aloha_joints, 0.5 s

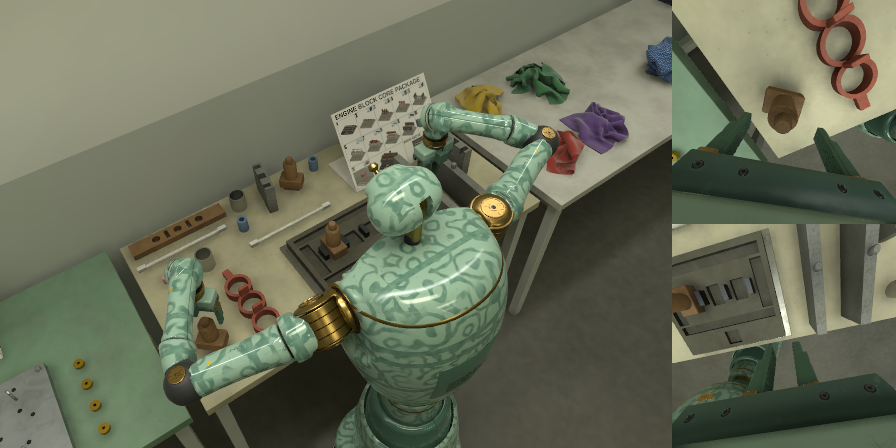R joints 106 76 -82 128 148 -127 99, 350 -328 1109, 0 1 -100, 0 -100 -1, 24. L joints 46 75 -43 109 115 -112 24, 406 425 956, 0 0 -100, -66 -75 0, 88. Torso joints 349. Base. Camera -459 514 2221, 56 -34 -76, -57 -82 -4
[0.803, 1.309, -0.755, 1.900, 2.001, -1.947, 0.411, 0.80, 1.853, 1.329, -1.430, 2.237, 2.590, -2.224, 1.726, 0.22, 0.349, 0.000, 0.000, 0.000]

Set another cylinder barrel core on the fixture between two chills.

[0.639, 1.255, -0.725, 1.850, 1.809, -1.781, 0.310, 0.80, 1.852, 1.329, -1.430, 2.238, 2.589, -2.223, 1.726, 0.22, 0.349, 0.000, 0.000, 0.000]
